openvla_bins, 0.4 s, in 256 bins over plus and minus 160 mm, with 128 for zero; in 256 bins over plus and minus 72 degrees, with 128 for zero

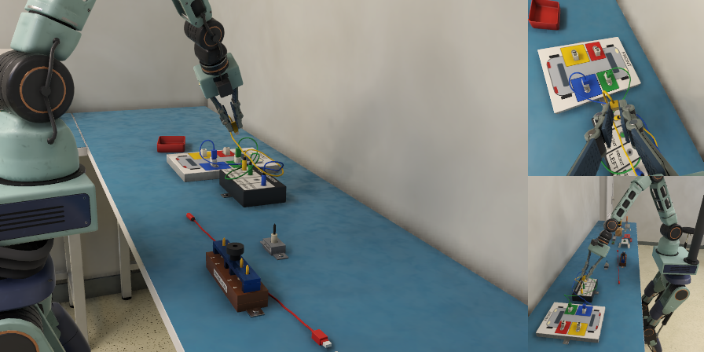R -78 -137 1459, 18 63 76, 92 -38 10, 13. Base. Camera 479, 2 -95 -30

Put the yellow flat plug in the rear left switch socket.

92 121 201 133 113 148 0 128 128 128
